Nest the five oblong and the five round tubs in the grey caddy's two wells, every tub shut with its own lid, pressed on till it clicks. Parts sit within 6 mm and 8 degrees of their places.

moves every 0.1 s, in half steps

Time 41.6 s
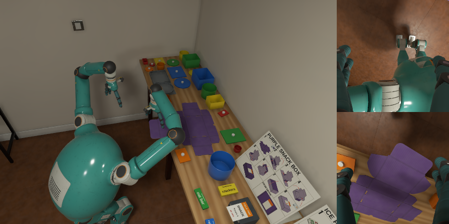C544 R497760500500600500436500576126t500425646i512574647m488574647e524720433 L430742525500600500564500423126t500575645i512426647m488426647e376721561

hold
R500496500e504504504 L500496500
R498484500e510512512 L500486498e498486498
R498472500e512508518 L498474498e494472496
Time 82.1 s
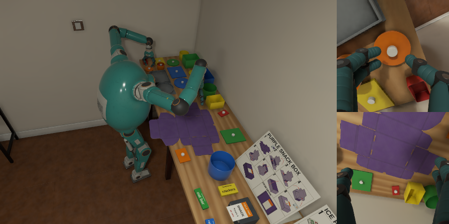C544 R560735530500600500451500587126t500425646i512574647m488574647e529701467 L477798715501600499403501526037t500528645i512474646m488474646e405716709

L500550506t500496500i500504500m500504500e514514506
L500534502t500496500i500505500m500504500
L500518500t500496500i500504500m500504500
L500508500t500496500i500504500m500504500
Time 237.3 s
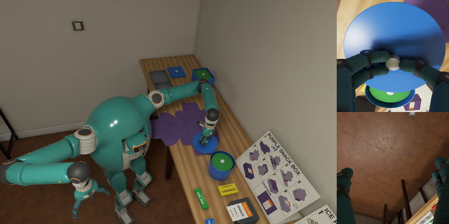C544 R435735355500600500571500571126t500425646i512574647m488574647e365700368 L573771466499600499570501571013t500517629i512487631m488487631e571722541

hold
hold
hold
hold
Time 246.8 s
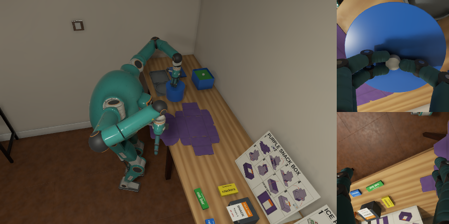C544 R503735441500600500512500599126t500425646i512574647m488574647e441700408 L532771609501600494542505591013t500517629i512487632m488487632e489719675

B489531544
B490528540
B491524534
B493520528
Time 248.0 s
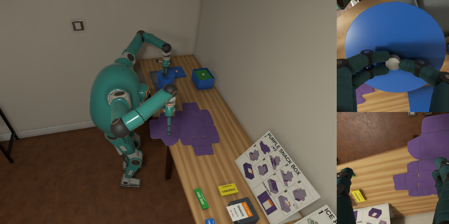C544 R515735469500600500496500600126t500425646i512574647m488574647e458700427 L515771640502600494527505596013t500517629i512487632m488487632e462719698

L500474498
L500468496500496500500
L502470492500490500500
L504482484500482500500
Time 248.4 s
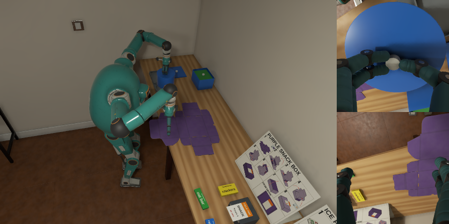C544 R515735469500600500496500600126t500425646i512574647m488574647e458700427 L515766639503600494523505597013t500517629i512487632m488487632e463718697

L506492476500476500500
L508500470500470500500
L510502466500466500500
L508502464498464500500
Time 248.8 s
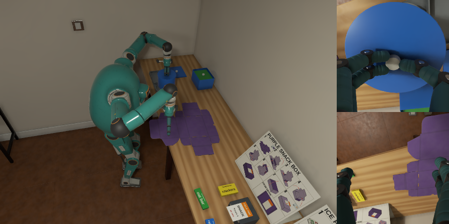C544 R515735469500600500496500600126t500425646i512574647m488574647e458700427 L516766633503600495502505600013t500517629i512487632m488487632e470721695

L508500464498462500500
L510500464500462500500
L510500464500462500500
L510502464500462500500
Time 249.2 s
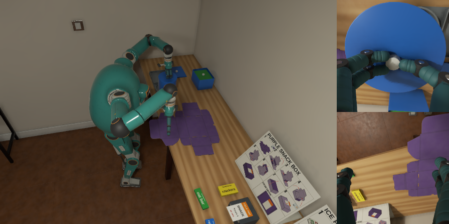C544 R515735469500600500496500600126t500425646i512574647m488574647e458700427 L518767625504600495473506596013t500517629i512487632m488487631e479724691

L508502462498462500500
L508500464498462500500
L510500464500464500500
L510502464500464500500
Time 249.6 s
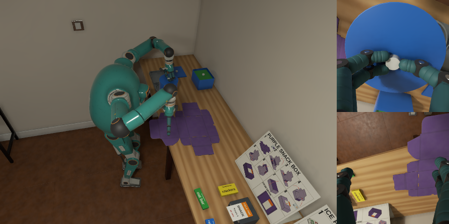C544 R515735470500600500496500600126t500425646i512574647m488574647e458700427 L520767618505600496450506586013t500517629i512487632m488487631e488726686

L508502462498462500500
L508500464498462500500
L508500464500462500500
L510500464500462500500
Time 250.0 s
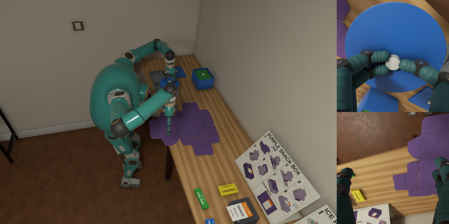C544 R515735470500600500496500600126t500425646i512574647m488574647e458700427 L522768609505600498425506566013t500517629i512487632m488487631e495727680

L510502464500462500500e532496470
L510502464500462498500
L508500464498464498500
L508500464498464500500
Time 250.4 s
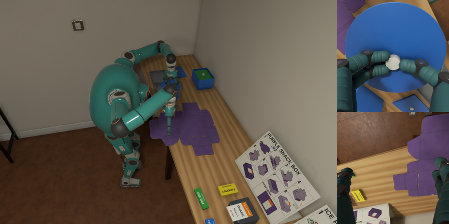C544 R515735469500600500496500600126t500425646i512574647m488574647e458700427 L524769601506600499409506542013t500517629i512487632m488487631e502727673

L510500464500462500500
L510500462500462500500e524480466
L508502462498462500500e520472468
L508500464498462498500e520484468
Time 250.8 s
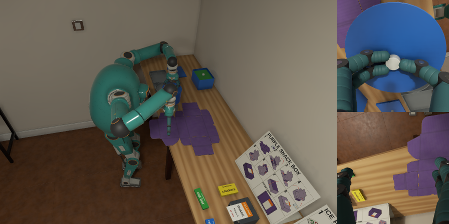C544 R515735469500600500496500600126t500425646i512574647m488574647e458700427 L526770593506600501401506513013t500517629i512487632m488487631e508724665

L508502466500464500500e524496466
L508500468500466500500e522498466
L508500470500470498500e518498470
L506498474500476498500e512498474
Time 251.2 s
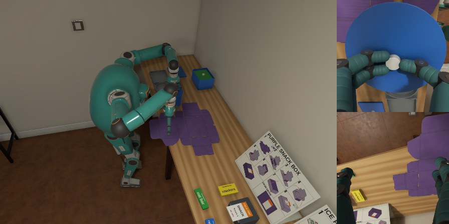C544 R515735469500600500496500600126t500425646i512574647m488574647e458700427 L528771587505600502401506490013t500517629i512487632m488488632e512724658

L504498480500480500500e510498480
L504498486498484500500e506498486
L504500490498488500500e504500490
hold
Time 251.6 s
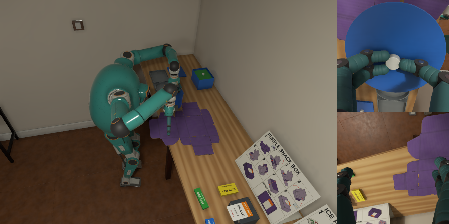C544 R515735469500600500496500600126t500425646i512574647m488574647e458700427 L529771582505600502403506475013t500517629i512487632m488487631e514724655

hold
L498498500
hold
hold
Lt500486493i500514490
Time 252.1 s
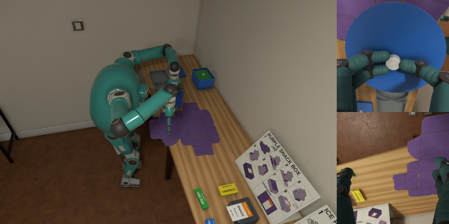C544 R515735469500600500496500600126t500425646i512574647m488574647e458700427 L529771582505600502404506474013t500517629i512487632m488487631e514724654

L498496504
L496496514
L492494528
L489492540
